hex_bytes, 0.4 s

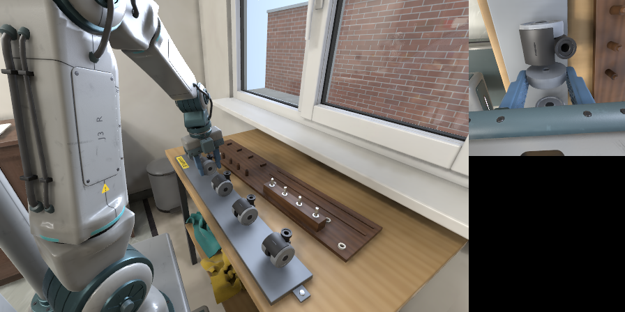R -86 346 576, 12 99 7, 87 -14 48, 49. Camera 407, -1 47 88, 100 3 0

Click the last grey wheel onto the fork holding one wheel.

8147F6865800800800ACC
